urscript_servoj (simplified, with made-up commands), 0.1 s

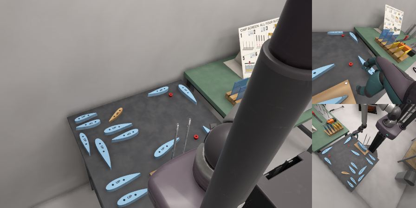R joints 70 75 6 118 -31 -48 14, 316 -259 119, 26 24 -94, 66 -75 -1, 54, tips 15 13 124, 24 81 125, 6 81 125, -10 40 65, -21 39 59. Torso joints 883. Base. Camera -154 333 1041, 61 -37 -71, -48 -88 4
servoj([1.2234, 1.3104, 0.1036, 2.0642, -0.5454, -0.8396, 0.2448])
rq_move(113)
set_thumb([0.015, 0.013, 0.124])
set_index([0.024, 0.081, 0.125])
set_middle([0.006, 0.081, 0.125])
set_ring([-0.010, 0.040, 0.065])
set_little([-0.021, 0.039, 0.059])
set_torso([0.883])
set_base([0.000, 0.000, 0.0000])

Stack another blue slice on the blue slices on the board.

servoj([1.1960, 1.4101, 0.1313, 1.9280, -0.2181, -0.8664, 0.2916])
set_little([-0.021, 0.039, 0.058])
